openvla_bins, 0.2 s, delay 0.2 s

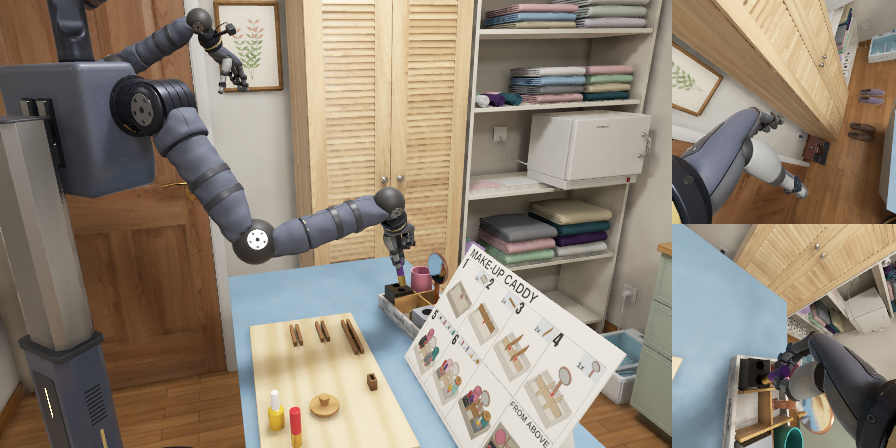R 161 100 1207, 22 93 31, 13 -34 93, 10, tips 15 35 124, 25 59 126, 5 60 125, -10 42 56, -22 42 51. L -329 -433 1494, 3 95 32, -49 29 -82, 96, tips 15 12 123, 21 -106 124, 4 -106 125, -13 -107 122, -28 -104 102. Base. Camera 632, -3 -95 -32

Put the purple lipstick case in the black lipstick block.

128 128 128 128 128 128 0 128 128 128 128 128 128 128 128 128 128 128 128 128 128 128 128 128 128 128 128 128 255 128 128 128 128 128 128 128 128 128 128 128 128 128 128 128 128 128 128
